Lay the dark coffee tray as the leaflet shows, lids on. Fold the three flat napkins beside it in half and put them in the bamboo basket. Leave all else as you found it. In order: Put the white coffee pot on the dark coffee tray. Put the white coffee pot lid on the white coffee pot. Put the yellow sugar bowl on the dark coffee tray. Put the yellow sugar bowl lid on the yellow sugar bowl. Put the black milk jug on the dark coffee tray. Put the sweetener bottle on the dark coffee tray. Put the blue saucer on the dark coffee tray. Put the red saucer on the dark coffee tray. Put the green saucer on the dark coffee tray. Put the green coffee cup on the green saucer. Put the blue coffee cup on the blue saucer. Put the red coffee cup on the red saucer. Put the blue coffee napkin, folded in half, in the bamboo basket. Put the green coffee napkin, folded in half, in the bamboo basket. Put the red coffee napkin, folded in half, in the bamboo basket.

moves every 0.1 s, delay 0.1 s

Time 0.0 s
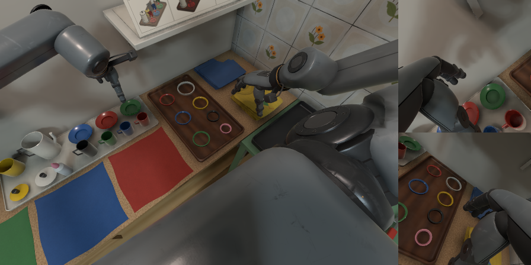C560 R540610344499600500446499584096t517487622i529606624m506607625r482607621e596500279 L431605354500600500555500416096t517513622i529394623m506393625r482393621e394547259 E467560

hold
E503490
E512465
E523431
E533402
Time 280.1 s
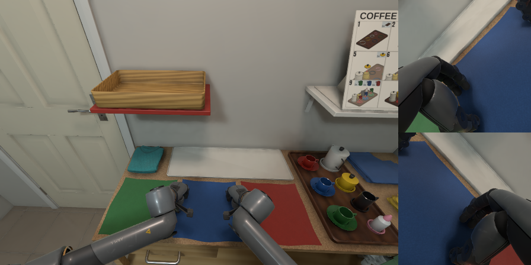C538 R535663342502600504485497599046t517515624i526578624m506578625r487540566e582624238 L482664343499600502475502403045t517484624i526422625m506422625r487460566e403611265 E506538

R500504500 L500504500
L500504500
L500504500
Rt500501500 L500504500
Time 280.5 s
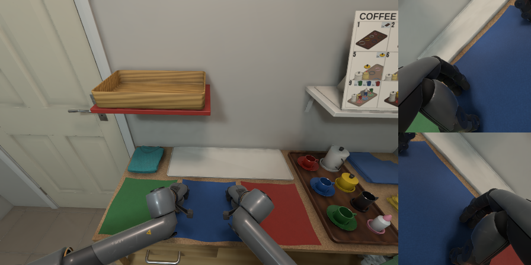C538 R535663342502600504484497599047t517515624i526578624m506578625r487540566e582624238 L482665343499600502475502403045t517484624i526422625m506422625r487460566e404611265 E506538

L500505500
hold
L499504500
hold
Lt501501500
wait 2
R501503500500500500500t501501500
R501503500499500500500 L499504500499500500500
R500503500498500500500 Lt502501500
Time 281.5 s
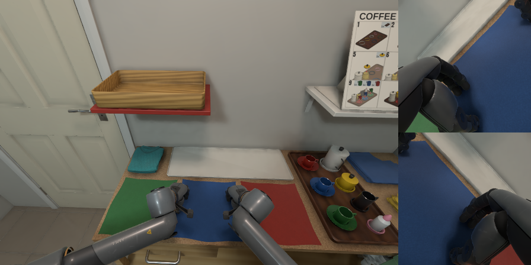C538 R535663342502600503484497599046t517516624i526578624m506578625r487540566e582624239 L482665343499600502475501403045t516484623i526422625m506422625r487460566e404611265 E506538

R500503500498500500500 L499504501499500501500
R500503500498500500500
R500504500498500500500
hold
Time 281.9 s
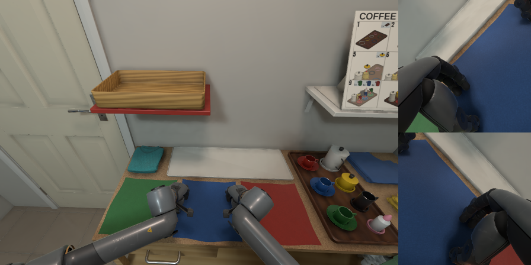C538 R535663342502600501485500599045t517516624i526578624m506578624r487540566e582624240 L482665343498600501475500403046t517485623i526423624m506423624r487460566e404611266 E506538

L500504500499499500500i500499500m500499500
hold
hold
Ri500501501 L499504500t501500501
L499505500
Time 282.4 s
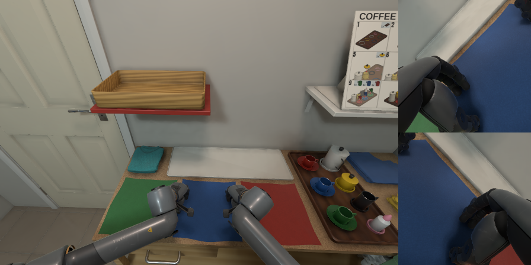C538 R535663342502600501485499599045t517516624i526578625m506578624r487540566e582624240 L482665343499600500475500403046t517485624i526422624m506422624r487460566e404611266 E506538

L499505500500500500500
R500505500500500499500t499500500 Li500499501m500499501
hold
R500505500499500500500 Lt500501500
L499505500
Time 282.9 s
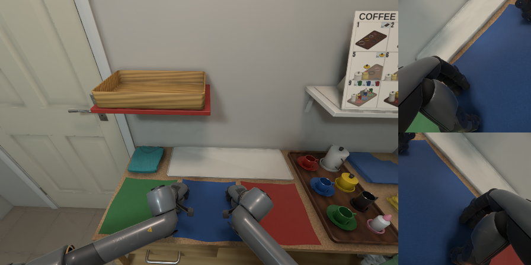C538 R535663342502600502485498599045t517516624i526577625m506578625r487540566e582624240 L482665343499600500475500403046t517484624i526422625m506422625r487460566e404611266 E506538

Li500500499
Ri500502500 Lm500500499
hold
Rt500499500
Rt500502500i500498500m500498500 Lt500498500i500502500m500502500
Rt500505500i500495500m500495500 Lt500495500i500504501m500504501
hold
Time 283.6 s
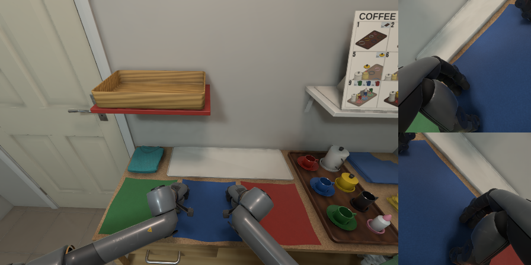C538 R535663342502600502485498599045t517516624i526577625m506577624r487540566e582624239 L482665343499600500475500403045t517484624i526423624m506423624r487460566e404611266 E506538

R500505499t500505500i500495500m500495500 Li500505500m500505500
Rt500505500i499494500m500495500 Lt500495500i499506500m500506500
Rt500505500m500495500 Li499507500m500506500
Rt500505500i499493500m500495500 Lt500495500i499506500m500505500
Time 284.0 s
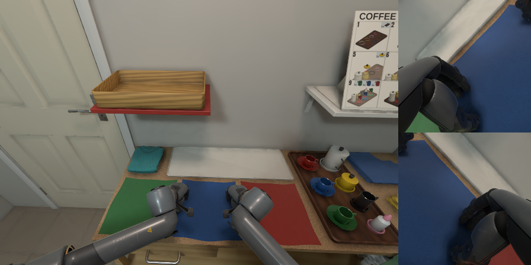C538 R535663342502600502485498599039t517519624i526576625m506571625r487540566e582624239 L482665343499600500475500403039t517483624i526426625m506428625r487460566e404611266 E506538

Rt500505500i500498499m500495500 Lt500494500i499508500m500506500
Rt500506500m500495500 Lt500494499i500504499m500506499
Rt500506499m500495500 Lt500493500m500506500
Rt500506500m500495500 Lt500493500m500505500
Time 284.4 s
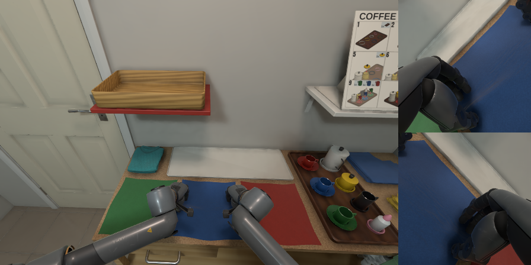C538 R534663342502600502485498599031t516523624i526575625m506565625r487540566e582624239 L482665343499600501475501403031t517479624i526429626m506435625r487460566e404611265 E506538

Rt501506500m500495500 Lm500505500
Ri500500501m500495500 L499506501t500499500m500505500
Rt501501499i500501500m500495500 Lm500505500
Rm500495500 L499505501m500505500
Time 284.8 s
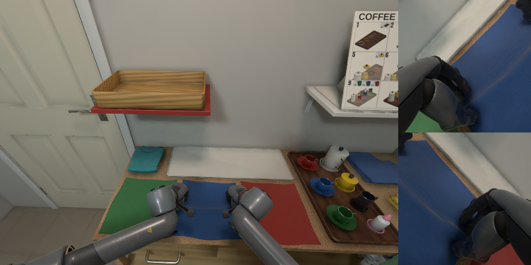C538 R534663342502600501485499599025t516526624i526575625m506559625r487540566e582624240 L482665343499600500475500403023t516476624i525431625m506442625r487460566e404611266 E506538

R501505501i500501500m500495500 Lm500505500
Rm500494500 Lm500505500
Rt501510498i500496500m500496498 Lm500505500
Rt502520495i499490498m500492495r500500497 Lm500506500
